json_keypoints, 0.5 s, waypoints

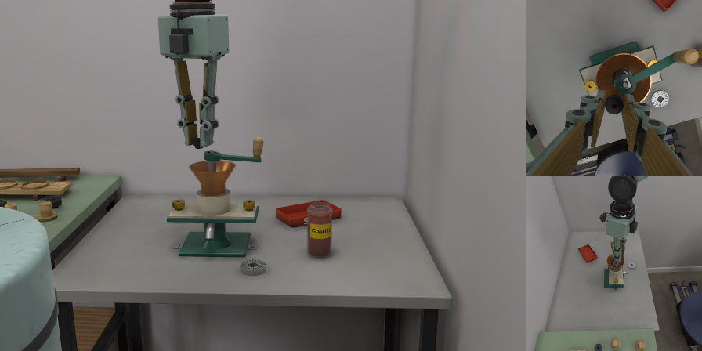R 449 -654 263, 0 -1 -100, -94 -33 0, 26. Base. Camera -550 45 512, 72 -64 -27, -66 -75 -1
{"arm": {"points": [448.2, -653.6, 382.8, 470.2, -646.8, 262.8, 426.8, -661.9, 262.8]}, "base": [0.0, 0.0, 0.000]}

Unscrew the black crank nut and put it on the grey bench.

{"arm": {"points": [479.4, -497.6, 275.8, 489.7, -497.4, 155.9, 469.7, -497.6, 155.8]}, "base": [-0.1, 0.0, 0.000]}
